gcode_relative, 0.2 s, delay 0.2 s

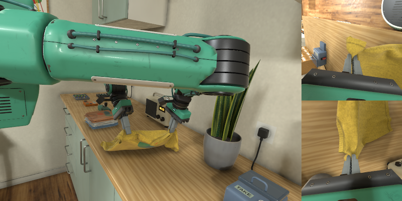R 643 -88 121, 0 26 -97, 0 97 26, 2. L 446 -47 125, 0 -65 -76, -1 76 -65, 4. Camera 135 -647 436, 55 80 -25, 83 -55 8

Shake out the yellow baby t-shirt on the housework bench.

T1 G91 G1 X-0.9 Y0.0 Z-5.0 A0.0 B0.0 C0.0 S0.0
T2 G91 G1 X-0.7 Y0.1 Z-5.8 A0.0 B0.0 C0.0 S1.6
